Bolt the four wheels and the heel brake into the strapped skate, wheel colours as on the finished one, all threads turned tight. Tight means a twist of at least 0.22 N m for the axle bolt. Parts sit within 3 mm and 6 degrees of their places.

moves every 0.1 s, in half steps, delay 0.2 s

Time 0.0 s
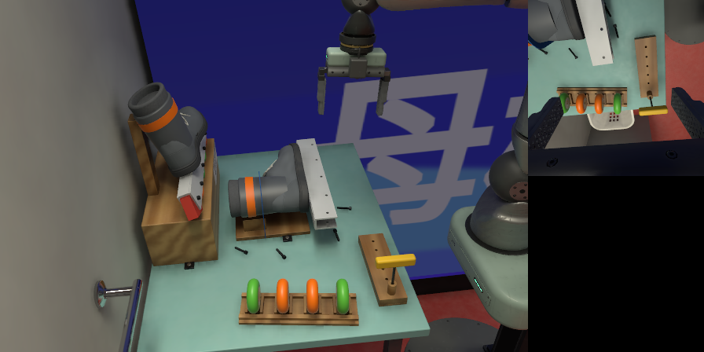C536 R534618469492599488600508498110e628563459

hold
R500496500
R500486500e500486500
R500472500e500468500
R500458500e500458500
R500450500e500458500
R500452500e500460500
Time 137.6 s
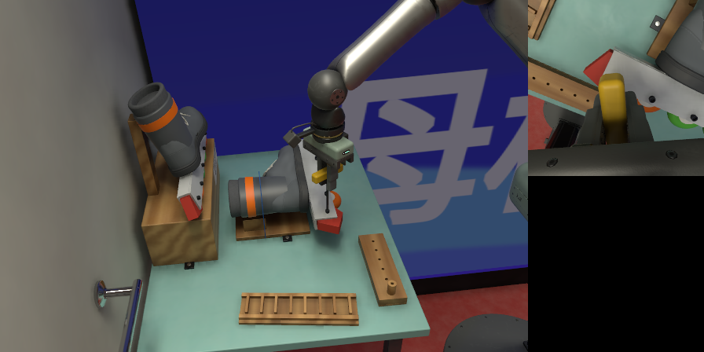C536 R522658460500600500461500592017e598559489

R500502500502604501500
R502502501502604501500e505488470
R500502503500604500500
R499502502501604498500
R500502500503604500500
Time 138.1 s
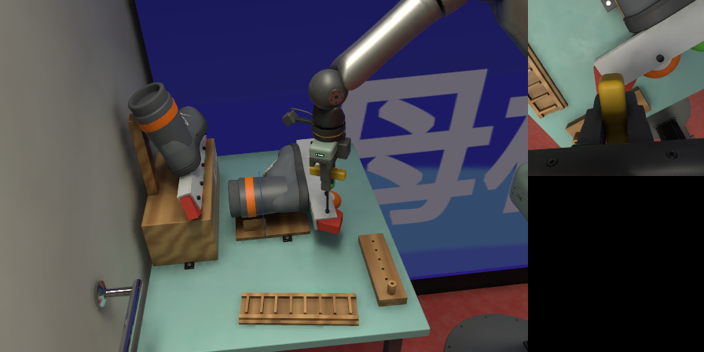C536 R522658460500600499557501582017e599555480

R500502500503602500500
R502502501500602500500e501496474
R500502500501604498500
R500502500501604498500
R500502500503604500500
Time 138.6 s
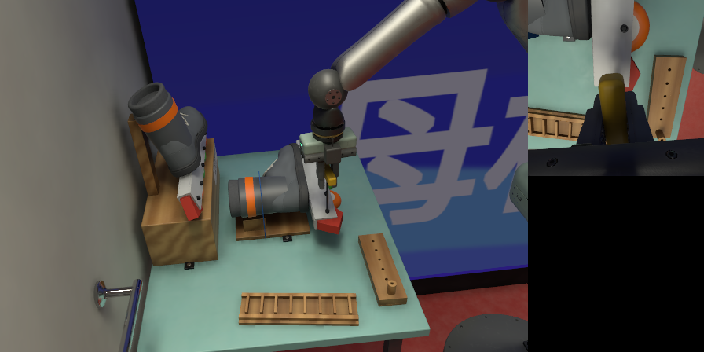C536 R522658460500600499600500497017e599554472

R503502500502604501500e501496474
R502502501500596500500
R502500501500560500500
R500500500501520498500
hold
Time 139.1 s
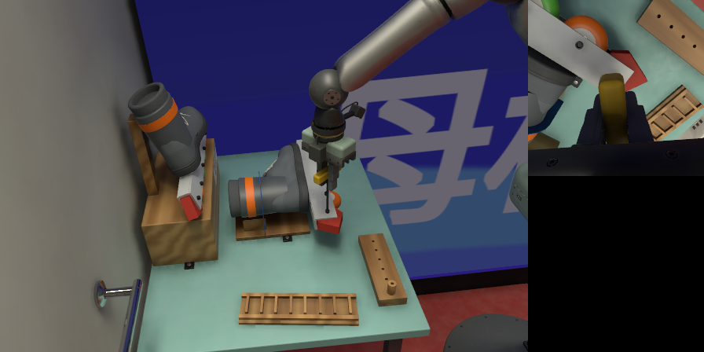C536 R522658460499600499563500423017e600553465

hold
R502494501500492500500
R502486501500478500500
R500488500501446498500
R498496499501414498500
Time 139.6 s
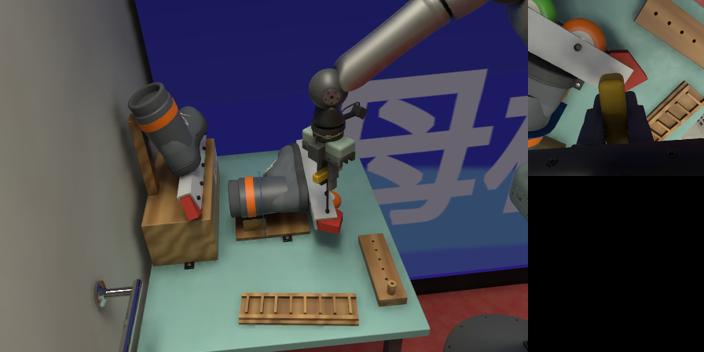C536 R522657461500600500568500427017e600552465

R498500499500400500500
R500500500500398500500
R500500500500398500500e498504536
R500500500498400499500
R500500503498400499500
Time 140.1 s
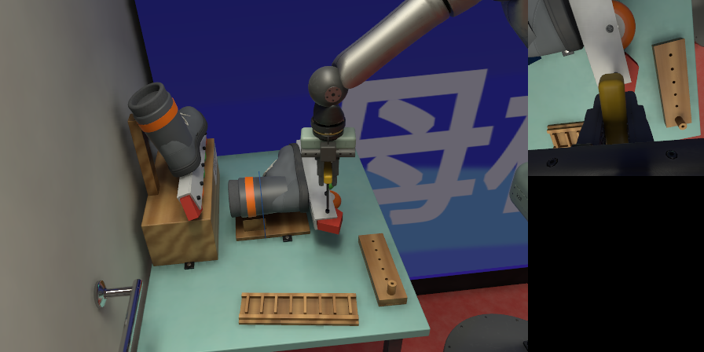C536 R522656460500600501600500509017e600553472

R500500497500398500500
R501500498500398500500
R502500501500398500500
R500500500500398500500e497512537
R500500500500398500500
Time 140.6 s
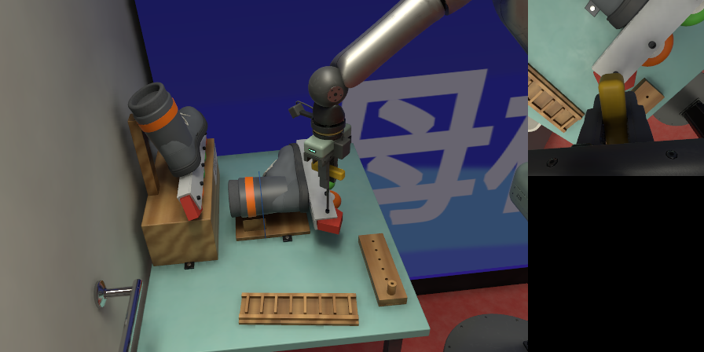C536 R522656460500600500548500588017e599555480

R497500503498398499500
R500500500498398499500
R500500500500400500500
R500500500500400500500e498516533
R500500500500398500500
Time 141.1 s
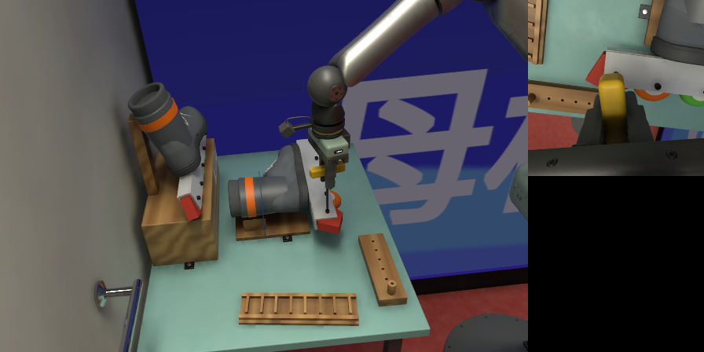C536 R522656460500600500454500589017e598558489

R500500500500398500500
R501500498500398500500e495522533
R500500500500398500500
R499500502500398500500
R498500499500398500500
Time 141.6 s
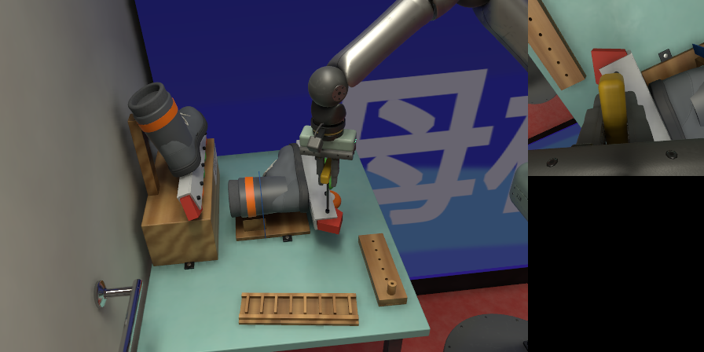C536 R522656461500600500401500511017e597564498

R500502500500398500500e494528534
R500500500500400500500
R500500500500398500500
R500500500500402500500
R500502500498426499500e493526523
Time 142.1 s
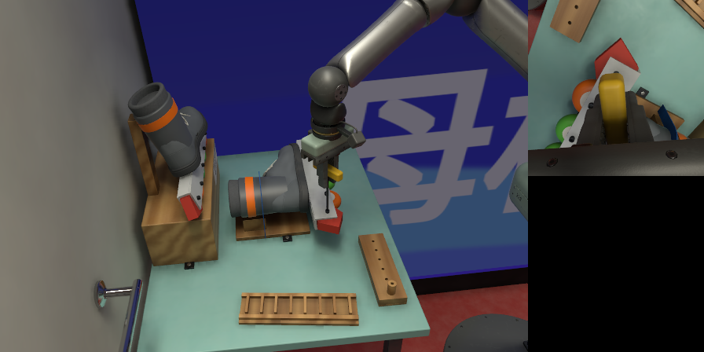C536 R522656460500600500435500424017e595571506

R500504500500454500500
R500508500500478500500
R500510500
R500508500
hold
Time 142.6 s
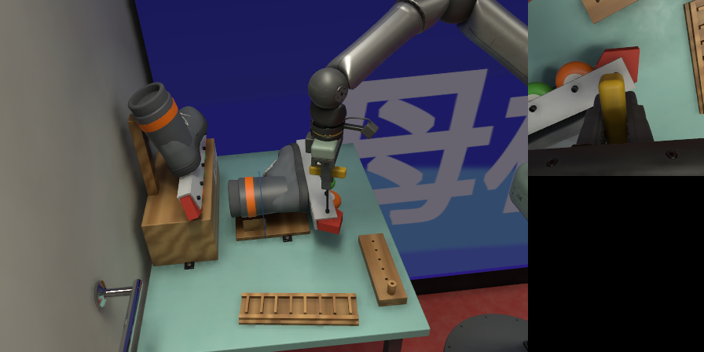C536 R522658460500600500470500404017e594575509

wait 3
R500502500
hold
hold
R500502500500546500500
R500504500500592500500
R500504500500606500500e507474474
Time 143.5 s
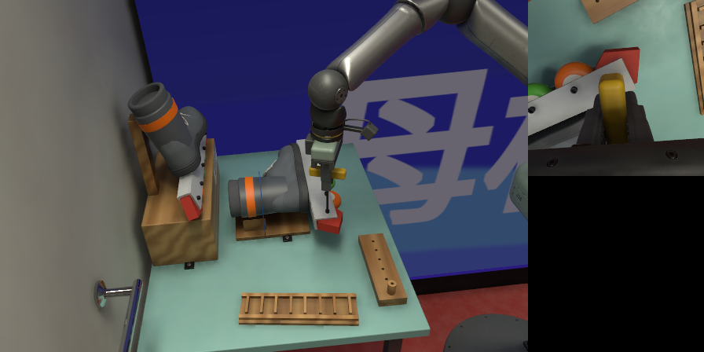C536 R522658460500600500457500410017e594574508

R502502501500608500500
R502502501500608500500
R500502500501608498500e503474469
R500502500501608498500
R500502500501608498500
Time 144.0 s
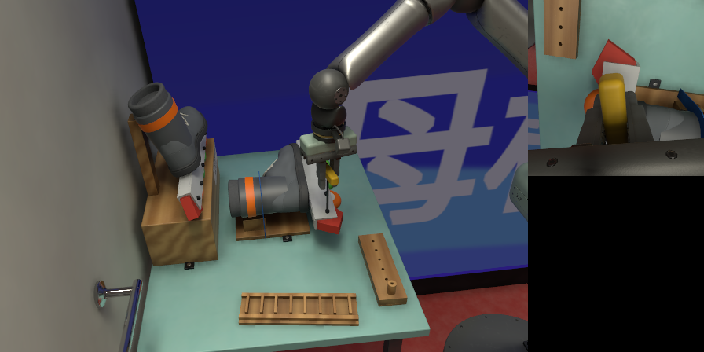C536 R522658460500600499400500491017e596566500

R501502498503608500500e503480466
R500502500501608498500
R500502500500608500500
R502502501500608500500
R500502500501608498500
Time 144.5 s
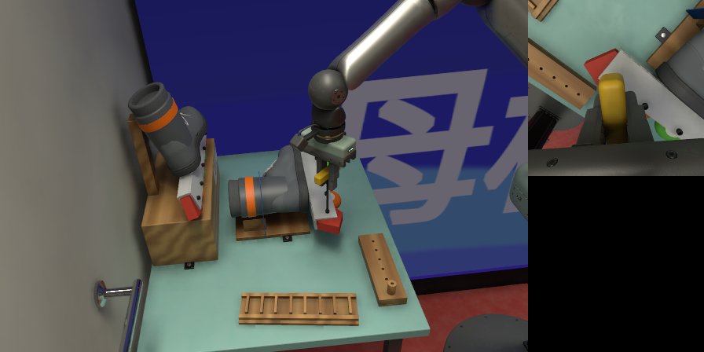C536 R522658460500600499442501581017e598560491

R500502500501608498500e499488467
R500502500501608498500
R502502501500608500500
R500502500501608498500
R500502500501608498500
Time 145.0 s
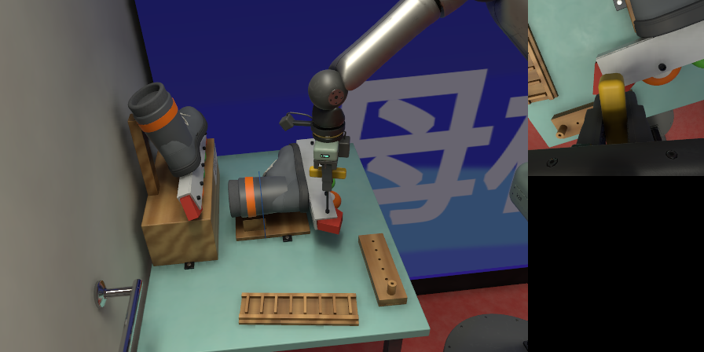C536 R522658460500600499541501591017e599556481

R501502498503608500500e501494472
R501502498503606500500
R500502500500606500500
R500502500500608500500
R500502500500608500500
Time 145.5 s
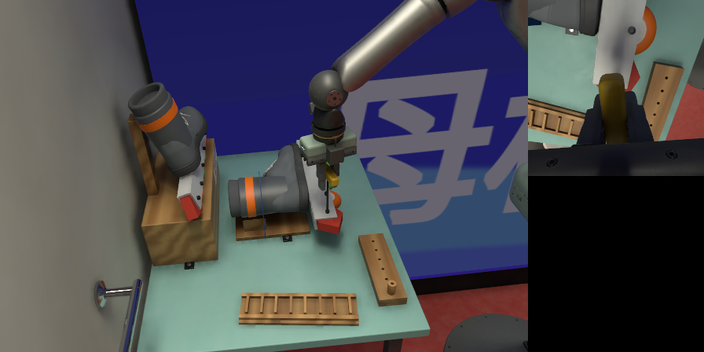C536 R522658460500600500599500512017e599554473

R500502500500608500500
R502502501500608500500
R500502500501600498500e498500477
R500502500501562498500
hold
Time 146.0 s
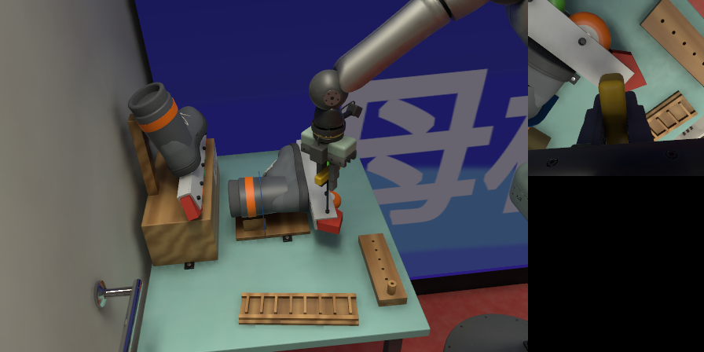C536 R522658460500600500562500422017e599553464

R500502500500502500500
hold
hold
R500494500500492500500
R500488500500478500500
R500490500500446500500
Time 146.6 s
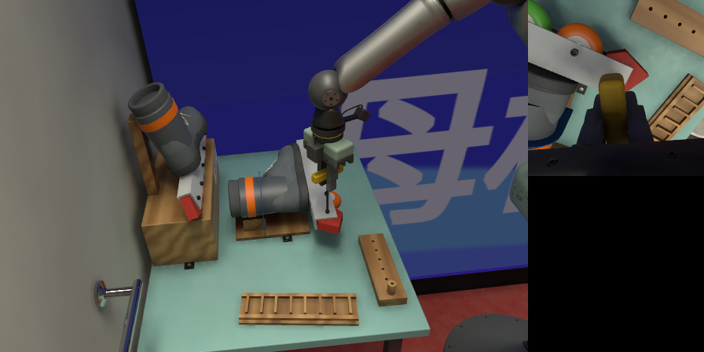C536 R522658460500600500557500418017e599553464

R500496500500414500500
R500498500500400500500
R500500500498398499500
R500500500498398499500e497506531
R500500500500400500500
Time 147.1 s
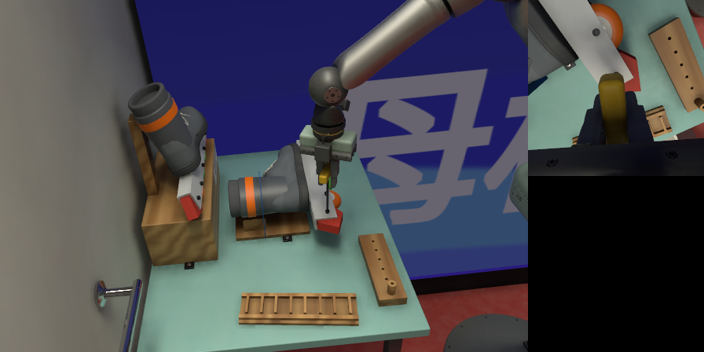C536 R522656460500600500598500480017e600553469

R500500500500400500500
R500500500500398500500e498506533
R500500500500398500500
R502500501500398500500
R501500498500398500500
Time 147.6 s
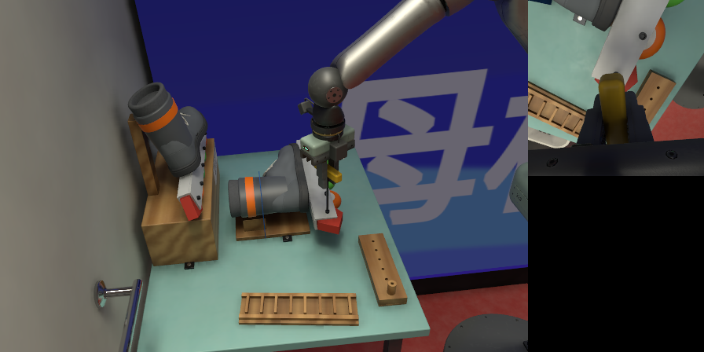C536 R522656460500600500571500570017e599554478

R500500500500398500500e497512534
R500500500500398500500
R499500502498400499500
R501500498500400500500
R500500500500398500500
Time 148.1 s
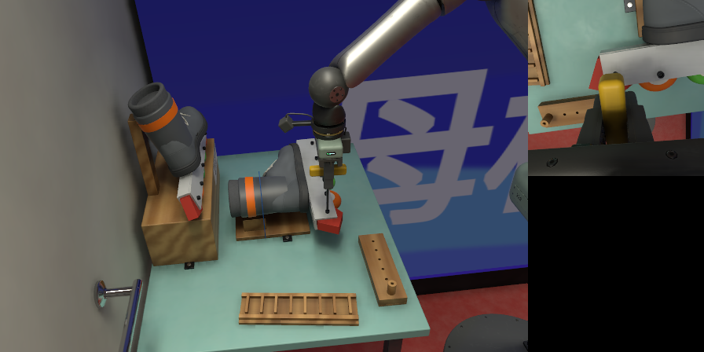C536 R522656460500600500481500598017e599557486

R500500500500398500500e496520536
R499500502500398500500
R500500500500398500500
R500500500500398500500
R500500500500398500500e494524534
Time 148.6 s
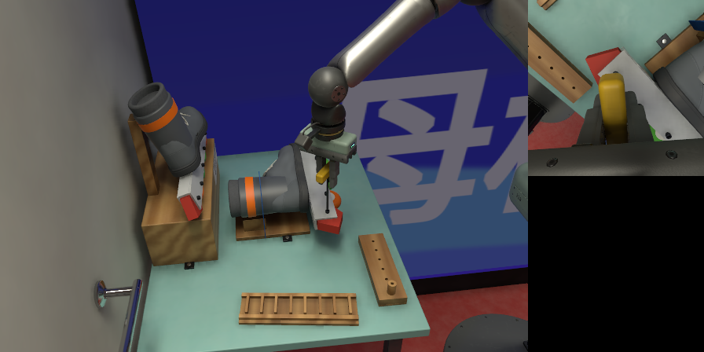C536 R522656460500600500408500539017e597562495

R500500500500400500500
R500500500500400500500
R498500499500398500500
R500500500500398500500e491532532
R500500500500404500500
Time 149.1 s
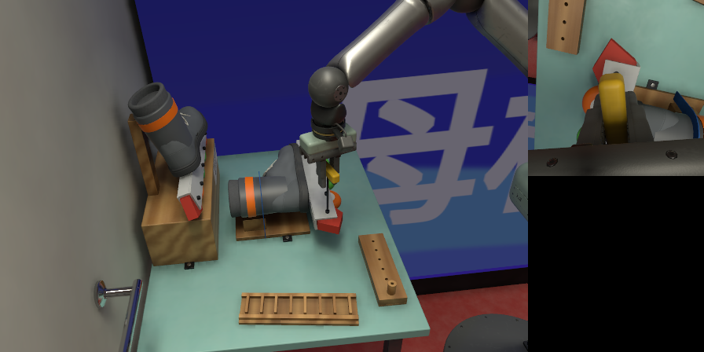C536 R522656460500600500416500445017e596569503

R500502500500426500500
R501504498500454500500
R500508500500478500500
R500512500
R500508500500498500500
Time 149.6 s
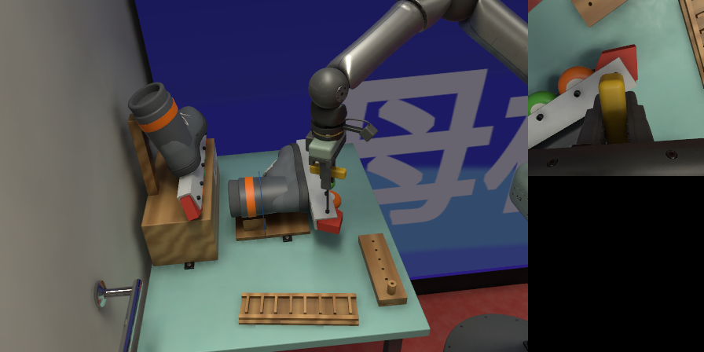C536 R522657460500600500461500408017e595574508

hold
hold
R500502500500546500500
R500502500500592500500e503478479
R500502500500606500500
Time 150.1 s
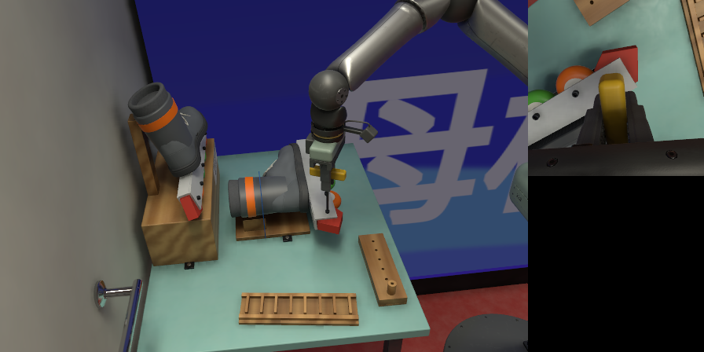C536 R522658460500600500449500414017e595573507

R500502500500606500500
R500502500501606498500
R500502500501606498500e503478469
R500502500500606500500
R500502500500606500500
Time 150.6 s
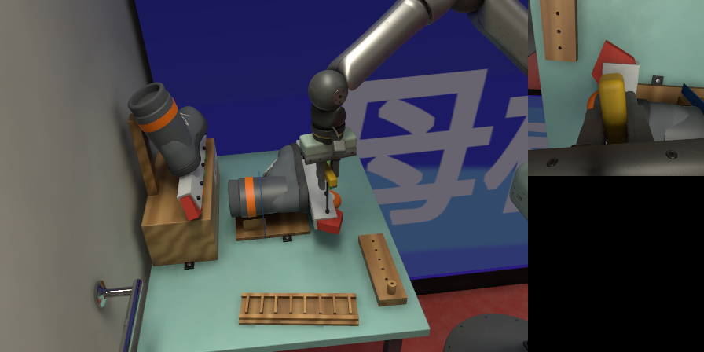C536 R522658460500600500400500498017e596566499

R500502500501606498500
R500502500501606498500e502482467
R500502500500606500500
R500502500500606500500
R501502498503606500500
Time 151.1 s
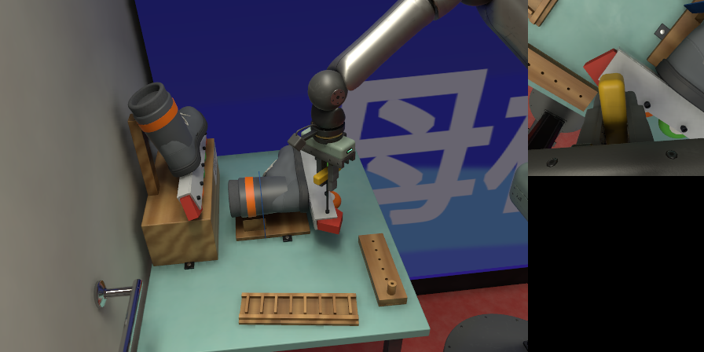C536 R522658460500600499446501584017e597560490

R501502498503604500500e501488469
R500502500500604500500
R499502502498606499500
R500502500500606500500
R500502500503606500500
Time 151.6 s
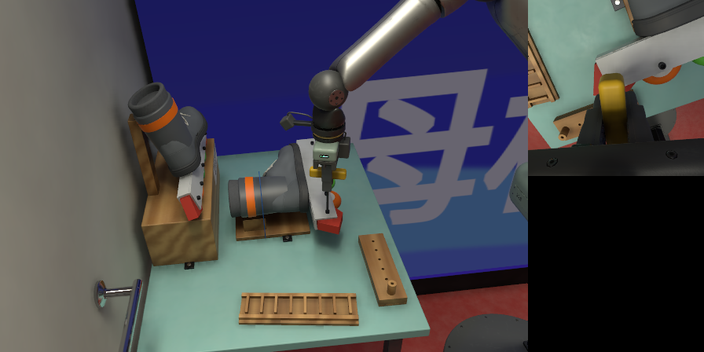C536 R522658460500600499543501590017e598556481

R502502501500606500500
R500502500500606500500e501496474
R500502500501606498500
R500502500501606498500
R500502500501606498500
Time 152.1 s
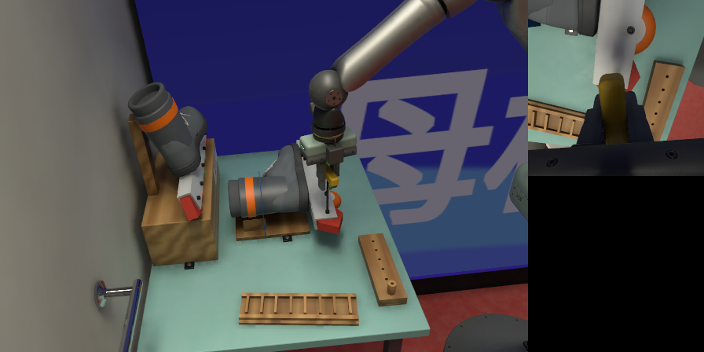C536 R522658460500600499599500510017e599554472

R502502501500604500500
R500502500501606498500e499496473
R500502500501598498500
R500502500501560498500
R503502500502520501500
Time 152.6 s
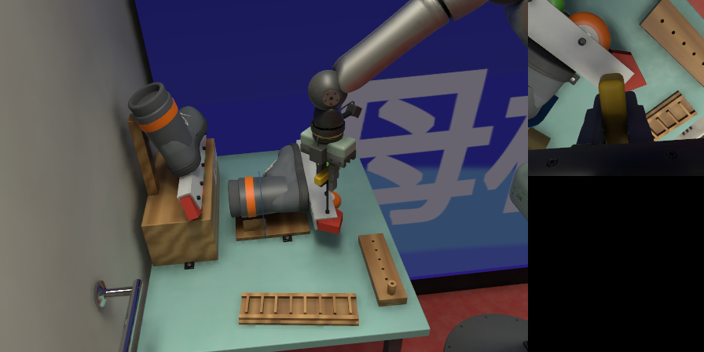C536 R521658460500600499563499422017e599553464

hold
hold
R499494502500492497500
R499488502500478497500
R500490500501444498500
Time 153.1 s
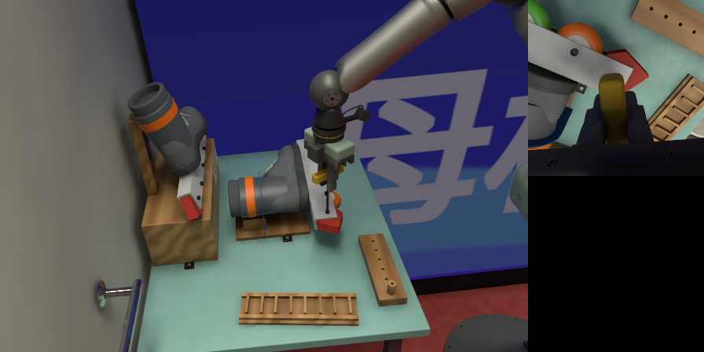C536 R522658460500600500557500418017e599552464

R501496498502412501500
R498500499500398500500e501502533
R499500502498396499500
R499500502498396499500
R501498498499394502500
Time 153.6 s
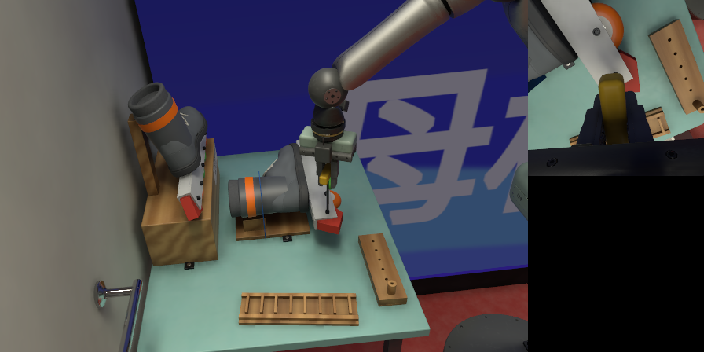C536 R522657461501600500599500483017e599553470

R501498498499394502500
R500500500500396500500e498508533
R500500500500396500500
R502500501500396500500
R502500501500394500500
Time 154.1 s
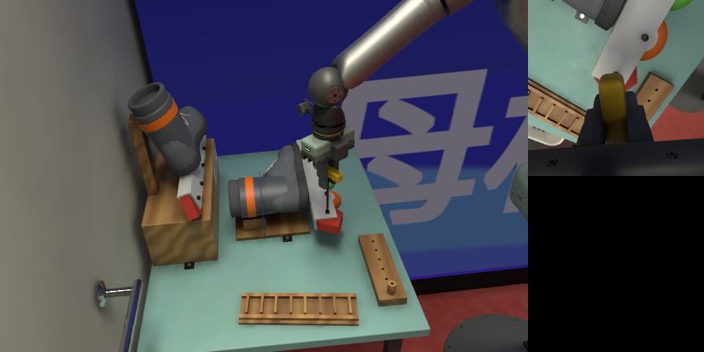C536 R522657460500600500567500574017e599554478

R498500499501394498500
R500500500500396500500e496516536
R501502498500396500500
R502500501500394500500
R500500500500394500500
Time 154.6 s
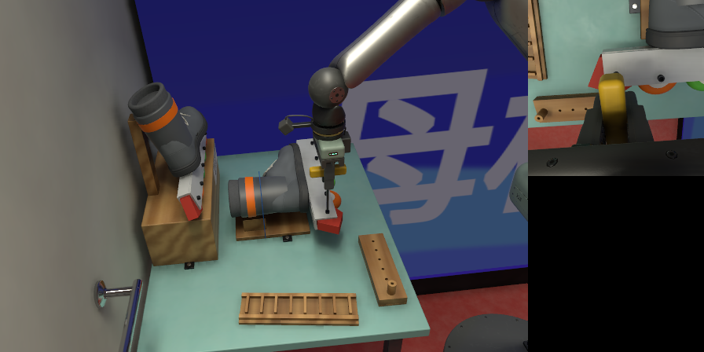C536 R522657460500600500473500596017e599558487

R500500500500396500500e494520537
R500500500500396500500
R500500500500394500500
R500500500500400500500
R499502502500424500500
